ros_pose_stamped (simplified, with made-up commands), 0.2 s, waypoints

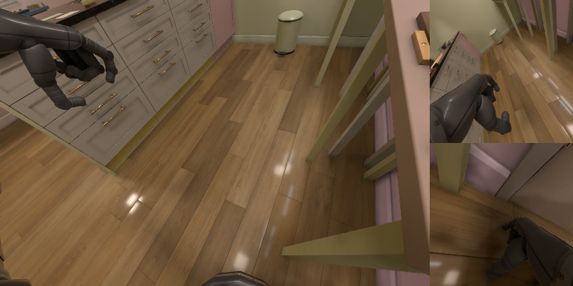R 207 -313 19, 4 8 -100, -49 -87 -9, 71, tips 15 -12 123, 16 105 124, 6 44 74, -10 40 66, -21 39 59. L 483 331 882, 0 0 -100, -99 11 0, 33, tips 16 -13 110, 16 -80 111, 6 -44 74, -10 -40 66, -21 -39 59. Base. Head 20 26. Camera 327 33 1017, 52 31 -79, 30 -94 -17
right_pose: {position: {x: 0.2069, y: -0.3134, z: 0.0189}, orientation: {x: -0.966, y: 0.254, z: -0.012, w: 0.042}}
right_gripper: {position: 0.0711}
right_thumb: {thumb_x: 0.0146, thumb_y: -0.0117, thumb_z: 0.1231}
right_index: {index_x: 0.0155, index_y: 0.1051, index_z: 0.1239}
right_middle: {middle_x: 0.0060, middle_y: 0.0436, middle_z: 0.0743}
right_ring: {ring_x: -0.0096, ring_y: 0.0404, ring_z: 0.0663}
right_little: {little_x: -0.0212, little_y: 0.0394, little_z: 0.0592}
left_pose: {position: {x: 0.4829, y: 0.3307, z: 0.8821}, orientation: {x: 0.667, y: -0.745, z: 0.000, w: 0.002}}
left_gripper: {position: 0.0334}
left_thumb: {thumb_x: 0.0156, thumb_y: -0.0135, thumb_z: 0.1098}
left_index: {index_x: 0.0156, index_y: -0.0800, index_z: 0.1110}
left_middle: {middle_x: 0.0061, middle_y: -0.0438, middle_z: 0.0739}
left_ring: {ring_x: -0.0097, ring_y: -0.0404, ring_z: 0.0659}
left_little: {little_x: -0.0210, little_y: -0.0389, little_z: 0.0595}
base: {forward: 0.0000, left: 0.0000, turn_left: 0.000}
head: {pan: 0.350, tilt: 0.449}

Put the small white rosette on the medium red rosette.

right_pose: {position: {x: 0.2095, y: -0.3009, z: 0.0173}, orientation: {x: -0.964, y: 0.262, z: -0.013, w: 0.048}}
right_gripper: {position: 0.0691}
right_thumb: {thumb_x: 0.0147, thumb_y: -0.0118, thumb_z: 0.1231}
right_index: {index_x: 0.0158, index_y: 0.1027, index_z: 0.1252}
right_middle: {middle_x: 0.0060, middle_y: 0.0436, middle_z: 0.0744}
right_ring: {ring_x: -0.0097, ring_y: 0.0404, ring_z: 0.0665}
right_little: {little_x: -0.0210, little_y: 0.0394, little_z: 0.0593}
left_pose: {position: {x: 0.4830, y: 0.3305, z: 0.8822}, orientation: {x: 0.667, y: -0.745, z: 0.000, w: 0.002}}
left_gripper: {position: 0.0335}
left_thumb: {thumb_x: 0.0155, thumb_y: -0.0134, thumb_z: 0.1098}
left_index: {index_x: 0.0157, index_y: -0.0801, index_z: 0.1111}
left_middle: {middle_x: 0.0061, middle_y: -0.0438, middle_z: 0.0740}
left_ring: {ring_x: -0.0098, ring_y: -0.0406, ring_z: 0.0661}
left_little: {little_x: -0.0207, little_y: -0.0390, little_z: 0.0595}
base: {forward: 0.0001, left: -0.0001, turn_left: 0.000}
head: {pan: 0.348, tilt: 0.449}
